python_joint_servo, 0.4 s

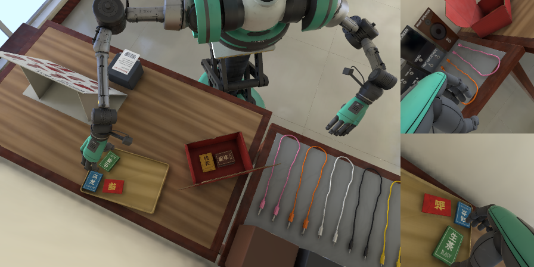R joints 50 102 -55 93 67 -49 52, 439 -653 71, -6 -5 -100, 71 -70 -1, 78, tips 15 0 124, 21 93 125, 4 93 125, -13 93 122, -27 92 108. L joints 25 59 -5 120 80 -73 -24, 481 240 109, 12 -2 -99, -58 81 -9, 35, tips 15 -22 124, 21 -72 125, 4 -72 125, -12 -72 121, -27 -74 109. Torso joints 184. Base. Camera 720 -365 975, -32 9 -94, 19 98 3
right.servo_j([0.866, 1.788, -0.965, 1.625, 1.163, -0.860, 0.907])
right.gripper.move(0.078)
right.move_thumb(0.015, 0.000, 0.124)
right.move_index(0.021, 0.093, 0.125)
right.move_middle(0.004, 0.093, 0.125)
right.move_ring(-0.013, 0.093, 0.122)
right.move_little(-0.027, 0.092, 0.108)
left.servo_j([0.438, 1.028, -0.079, 2.102, 1.396, -1.274, -0.424])
left.gripper.move(0.035)
left.move_thumb(0.015, -0.022, 0.124)
left.move_index(0.021, -0.072, 0.125)
left.move_middle(0.004, -0.072, 0.125)
left.move_ring(-0.012, -0.072, 0.121)
left.move_little(-0.027, -0.074, 0.109)
torso.move(0.184)
base.move(0.000, 0.000, 0.000)

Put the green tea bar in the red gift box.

right.servo_j([0.827, 1.735, -1.008, 1.608, 1.079, -0.799, 0.992])
right.move_ring(-0.013, 0.094, 0.122)
right.move_little(-0.028, 0.095, 0.107)
left.move_thumb(0.016, -0.022, 0.125)
left.move_index(0.022, -0.072, 0.126)
left.move_middle(0.004, -0.071, 0.125)
left.move_ring(-0.012, -0.072, 0.122)
